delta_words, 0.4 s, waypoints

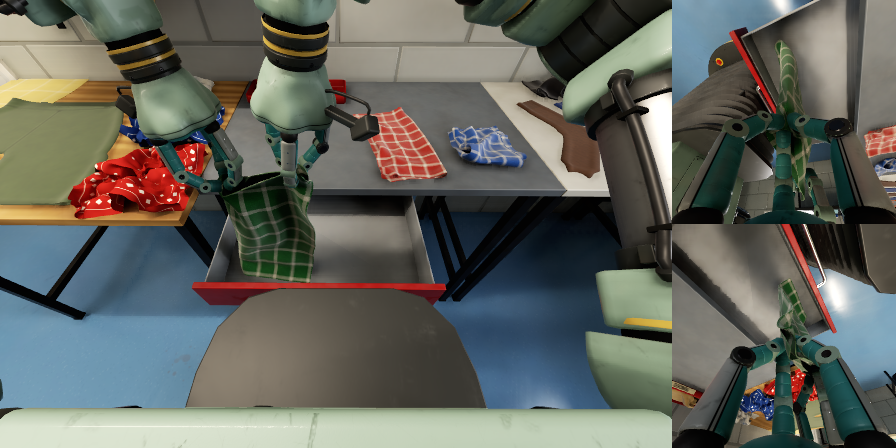R -60 238 284, -14 99 5, -89 -10 -45, 0, tips 0 -5 147, 9 7 149, -6 2 149. L -170 259 285, 17 98 -9, -15 11 98, 3, tips 0 12 144, 7 -3 143, -8 -5 143. Base. Head 0 52. Camera 1203, 0 79 62, 100 0 0

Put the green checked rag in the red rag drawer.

R down 18 away 17 tipaway 0 open 48t500530478i461476463m537480464 L down 18 away 17 tipaway 0 open 17t500477485i473514478m527516477
